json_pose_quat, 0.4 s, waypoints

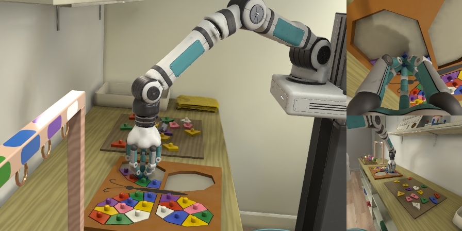R 609 389 795, 0 0 -100, -8 100 0, 9, tips 0 -13 146, 12 -4 146, 7 10 146, -7 10 146, -12 -4 146. Base. Camera 493 1521 1313, 3 -96 -28, -100 -5 7
{"arm": {"position": [0.609, 0.389, 0.795], "rotation": [0.001, -0.042, 0.999, 0.001], "gripper": 0.009, "thumb": [0.000, -0.013, 0.146], "index": [0.012, -0.004, 0.146], "middle": [0.007, 0.010, 0.146], "ring": [-0.007, 0.010, 0.146], "little": [-0.012, -0.004, 0.146]}, "base": [0.000, 0.000, 0.000]}

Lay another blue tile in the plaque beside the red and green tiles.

{"arm": {"gripper": 0.010, "thumb": [0.000, -0.014, 0.146], "index": [0.013, -0.004, 0.146], "middle": [0.007, 0.011, 0.146], "ring": [-0.008, 0.010, 0.146], "little": [-0.013, -0.004, 0.146]}}
